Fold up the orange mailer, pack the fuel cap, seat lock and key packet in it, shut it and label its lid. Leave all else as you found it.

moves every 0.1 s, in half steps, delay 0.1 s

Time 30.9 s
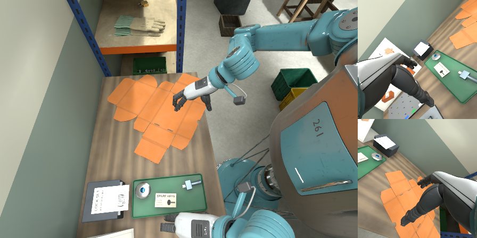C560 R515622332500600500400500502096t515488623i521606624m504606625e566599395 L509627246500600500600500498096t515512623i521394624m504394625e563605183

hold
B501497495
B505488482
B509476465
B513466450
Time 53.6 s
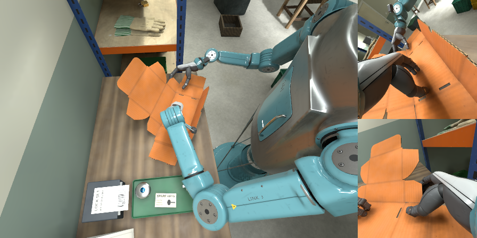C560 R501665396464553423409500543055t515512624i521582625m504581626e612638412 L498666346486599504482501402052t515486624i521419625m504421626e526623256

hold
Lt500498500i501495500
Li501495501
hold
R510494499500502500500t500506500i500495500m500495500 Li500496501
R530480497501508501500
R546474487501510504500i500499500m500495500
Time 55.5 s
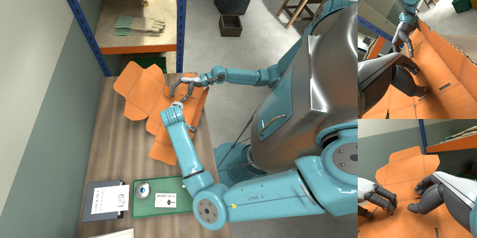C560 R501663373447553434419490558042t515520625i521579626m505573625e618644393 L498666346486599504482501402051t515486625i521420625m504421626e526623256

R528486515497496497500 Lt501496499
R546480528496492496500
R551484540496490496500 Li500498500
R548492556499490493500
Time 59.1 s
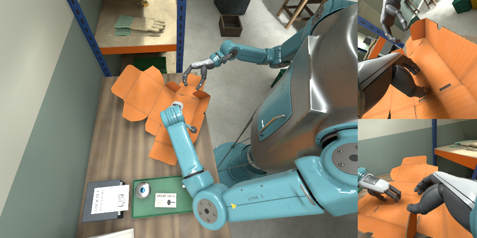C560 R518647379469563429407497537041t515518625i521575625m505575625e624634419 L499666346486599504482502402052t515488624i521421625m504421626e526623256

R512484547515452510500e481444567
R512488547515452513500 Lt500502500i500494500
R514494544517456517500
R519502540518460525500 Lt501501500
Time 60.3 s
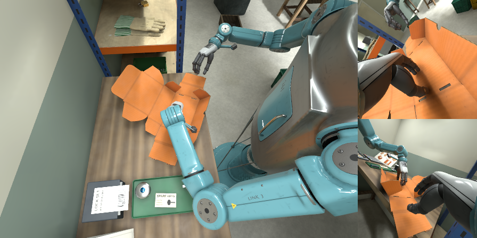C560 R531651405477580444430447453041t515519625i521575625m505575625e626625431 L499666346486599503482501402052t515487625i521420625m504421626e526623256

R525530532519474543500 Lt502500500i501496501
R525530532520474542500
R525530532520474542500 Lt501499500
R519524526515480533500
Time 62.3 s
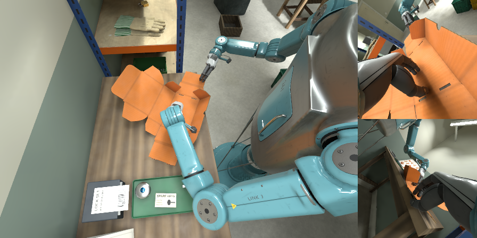C560 R536668408456574450475436428015t516534622i521563624m504566624e622632423 L498666346486599504482501402051t515486624i521420625m504421626e526623256

R474484502t499493502 Li500498501
R462496503t499496501
R472502502
hold
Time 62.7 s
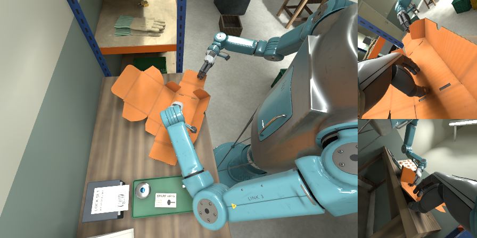C560 R531663409456574450475436428028t515524625i521567625m504567626e618631424 L499666346486599504482501402051t515486624i521420625m504421626e526623256

Rt500501500 Li500498500
Rt500502500
Lt502495499
Rt500503500i500496501m500494500
Rt500502499i500496500
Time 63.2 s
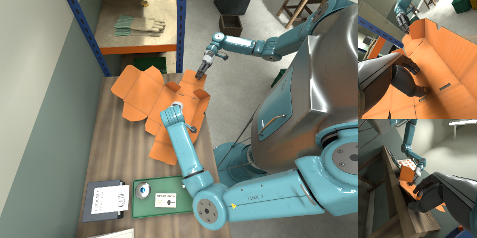C560 R530663409456574450475436428028t515524625i521567625m504567626e617631424 L499666346486599504482501402050t515485624i521420625m504421626e526623256

Ri500495500 Lt502497500i500499501
Ri500494500m500494500
Ri500495500m500494500
Ri500495500m500494500 Lt502498501
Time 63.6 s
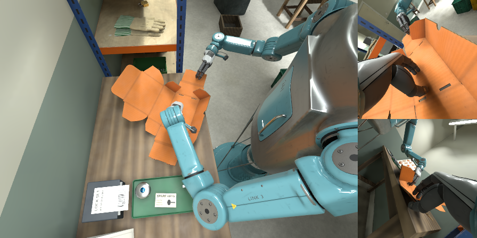C560 R530663409456574450475436428020t515526624i521561626m504560626e617631424 L499666346486599504482502402049t515484624i521421626m504421626e526623256

Ri500494499m500494499
Ri500494500m500494500
Ri500495500m500495500 Lt501499500
Ri500495500
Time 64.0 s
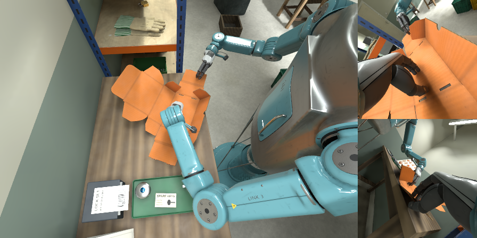C560 R530663409456574450475436428014t515526624i521555625m504553625e617631424 L499666346486599504482501402049t515484625i521421626m504421626e526623256

Rt500506499i500498499m500499499 Lt501500500
Rt501515497i499494497m500498498 Li501498500
Rt502522494i499490494m500495496 Lt501500500
Ri499489494
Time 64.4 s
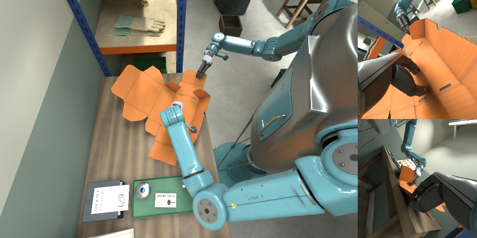C560 R530663409456574449475436428005t515532623i521552625m504551625e617631424 L499666346486599504482502402049t515484624i521421626m504421626e526623256

R496498496509498497500i499487494m501492496 Lt501501500
R493488490521498491500t501512496i499487495e509484521
R491482481530498485500m501492496
R489482477532496481500t501513496 Lt501501500
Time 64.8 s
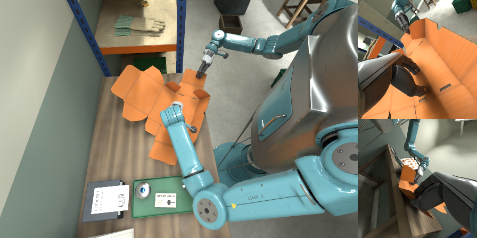C560 R530662408458578454474441423000t516535623i520550624m505550624e618630426 L498666346486599504482501402049t516485624i521421625m504421626e526623256

R488484473532496481500t501515495m500492497 Lt501502500
R487486471532498481500
R488488470532498481500t501517494i499491496m499495498 Lt500502501
R485490467530498482500
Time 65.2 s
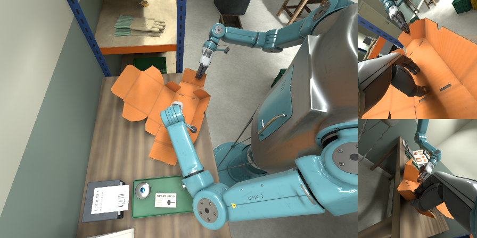C560 R528658403471593476469468411000t515533623i521547623m506546624e616625431 L499666347486599504482502402049t516485624i521421625m504421626e526623256

R485492467529498481500
R485492467527498482500 Li500497500
R487482471523498486500
R489466477516500491500 Lt500503500
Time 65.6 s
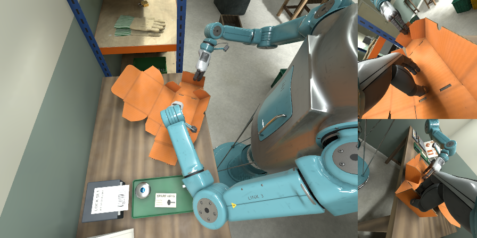C560 R526656397483599497468491406000t515534623i520547623m503547624e608622433 L499666346486599503482501402049t515485625i521421625m504421626e526623256

R489456477511500495500
R488456470510500496500
R484460463510500496500 Li500497501
R483464459510500496500
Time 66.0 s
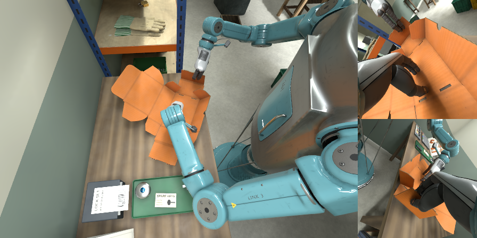C560 R524647392487599506468502405000t515534623i520547624m503547624e601620433 L499666346486599503482501402049t515485624i521421625m504421626e526623256

R481470454510500496500 Lt500504500
R480480450511500495500
R479486449513500493500
R477490447514500495500t502516495i499492496m502493496 Li501496501
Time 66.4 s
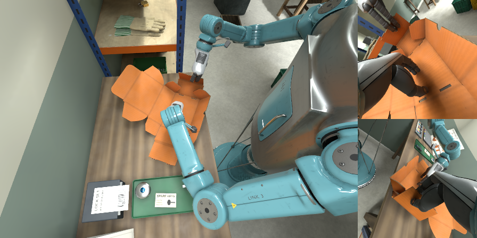C560 R522642384490599513468509406000t514535623i520547624m503548624e590619429 L499666347486599504482501402049t515485624i521421625m504421626e526623256

R483492459511500497500
R491498479
hold
R499502501499500499500t502514495i500490496m499491495
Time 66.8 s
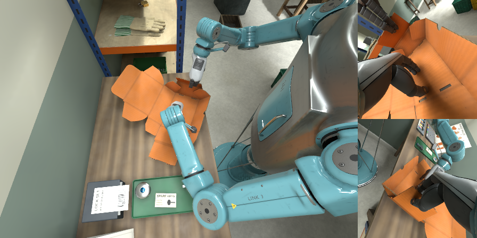C560 R519640376492597521468518407000t515535623i519548624m506549625e581618424 L499666346486599504482502402050t515485624i521421626m504421626e526623256

Lt500504501
Li501495501
R497500503t502511497i500493497m499493496 Li501495500
R490486512491500503500t501504499i500498499m500498499
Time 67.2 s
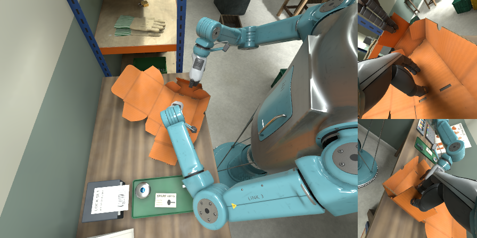C560 R519640376492597521468518407000t514535623i519548624m506548625e581618424 L499666346486599504482502402049t515485625i521422626m504421626e526623256

R484472524481502507500t500499500i500501500m500501500
R479464528479506507500i500502500m501502500 Lt500505500
R481466521480510505500t499499500i500502500m501502500
R488478508487516501500t499498500i500503500m501503500
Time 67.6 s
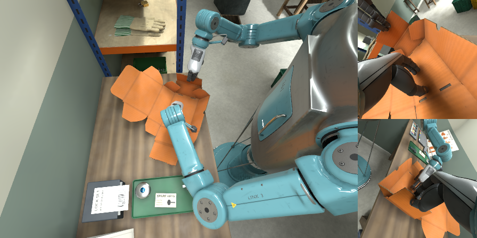C560 R516634380490599510466506406002t515533623i519549624m506550625e583617426 L498666347486599503482501402050t515485625i521420625m504421626e526623256

R497490497493522498500t500495500i500508500m501508500 Lt500506500
R502498487496528496500t500487500i500514500m500512500
R503502483496530493500t501480500i501519501m499519500
R503504480497532491500t501474500i501522502m500521501
